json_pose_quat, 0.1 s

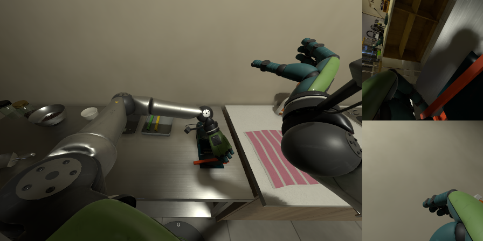R 496 44 471, 61 78 10, 74 -61 27, 96, tips 15 -12 123, 21 106 124, 4 106 125, -13 107 122, -28 104 102. L 453 56 50, 29 -45 -84, 79 61 -6, 2, tips 15 -34 125, 16 -59 126, 6 -44 74, -10 -40 65, -21 -39 59. Camera 116 49 555, 58 43 -70, 59 -80 0
{"right": {"position": [0.496, 0.044, 0.471], "rotation": [0.228, -0.557, -0.376, -0.704], "gripper": 0.096, "thumb": [0.015, -0.012, 0.123], "index": [0.021, 0.106, 0.124], "middle": [0.004, 0.106, 0.125], "ring": [-0.013, 0.107, 0.122], "little": [-0.028, 0.104, 0.102]}, "left": {"position": [0.453, 0.056, 0.050], "rotation": [0.238, 0.413, 0.866, -0.149], "gripper": 0.002, "thumb": [0.015, -0.034, 0.125], "index": [0.016, -0.059, 0.126], "middle": [0.006, -0.044, 0.074], "ring": [-0.010, -0.040, 0.065], "little": [-0.021, -0.039, 0.059]}}

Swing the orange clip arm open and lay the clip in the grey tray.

{"right": {"position": [0.496, 0.043, 0.471]}, "left": {"position": [0.452, 0.058, 0.053], "gripper": 0.000, "thumb": [0.015, -0.038, 0.123], "index": [0.016, -0.055, 0.125], "middle": [0.006, -0.043, 0.071], "ring": [-0.010, -0.040, 0.063], "little": [-0.021, -0.039, 0.057]}}
